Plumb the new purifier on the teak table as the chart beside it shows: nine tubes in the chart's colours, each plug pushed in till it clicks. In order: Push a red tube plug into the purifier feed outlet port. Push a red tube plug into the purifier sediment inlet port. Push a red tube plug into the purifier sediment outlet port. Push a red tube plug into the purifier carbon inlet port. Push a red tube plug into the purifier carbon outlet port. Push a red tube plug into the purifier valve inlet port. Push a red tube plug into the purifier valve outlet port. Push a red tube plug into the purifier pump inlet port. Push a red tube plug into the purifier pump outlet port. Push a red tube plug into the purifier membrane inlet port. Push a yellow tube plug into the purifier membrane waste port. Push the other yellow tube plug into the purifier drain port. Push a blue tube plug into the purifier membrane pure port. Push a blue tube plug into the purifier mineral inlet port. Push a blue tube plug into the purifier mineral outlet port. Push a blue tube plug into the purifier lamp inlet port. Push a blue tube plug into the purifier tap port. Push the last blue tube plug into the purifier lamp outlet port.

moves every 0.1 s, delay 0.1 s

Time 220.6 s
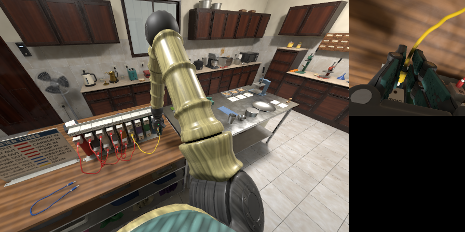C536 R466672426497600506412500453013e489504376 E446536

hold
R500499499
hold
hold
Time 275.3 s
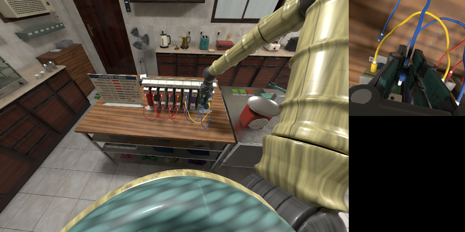C547 R555651423500600499400500506013e595503354 E483548

hold
hold
hold
hold
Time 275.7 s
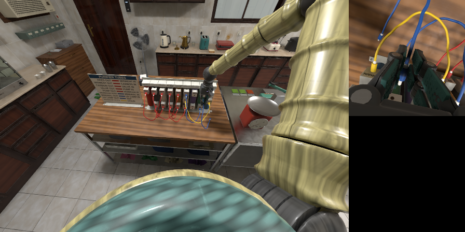C547 R555651423500600499400500506013e595503354 E483548

hold
hold
hold
hold
hold
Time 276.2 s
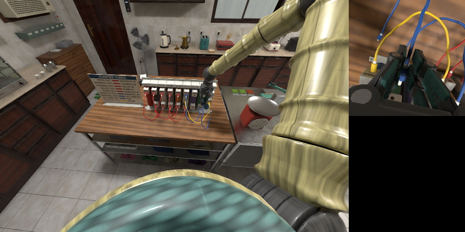C547 R555651423500600499400500506013e595503354 E483548

hold
hold
hold
hold
hold
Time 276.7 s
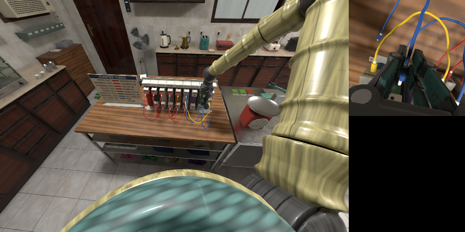C547 R555651423500600499400500506013e595503354 E483548

hold
hold
hold
hold
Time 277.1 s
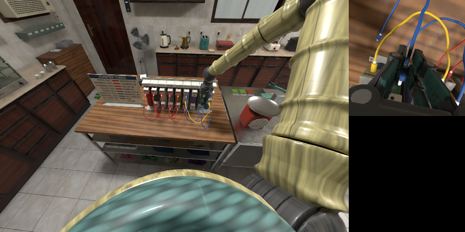C547 R555651423500600499400500506013e595503354 E483548

hold
hold
hold
hold
